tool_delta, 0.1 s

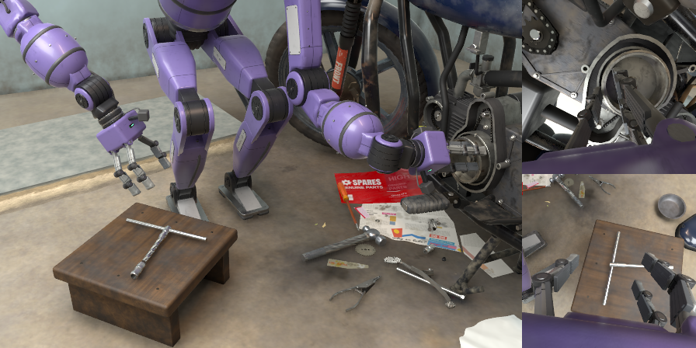R -267 688 1255, 54 83 -14, -38 9 -92, 102. L 506 606 1215, 93 17 33, -35 69 63, 25. Camera 998, 0 48 88, 100 0 0

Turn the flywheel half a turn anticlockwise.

R500500500 L491502499499500480475
